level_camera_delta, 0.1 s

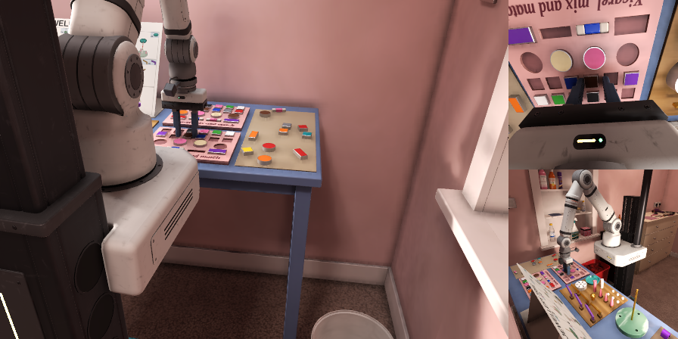R -176 425 1012, 0 100 -1, -99 0 13, 35. Base. Camera 1229, 1 47 88, 100 -2 0

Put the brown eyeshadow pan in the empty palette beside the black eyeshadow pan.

R500500500500500500492 B500500500
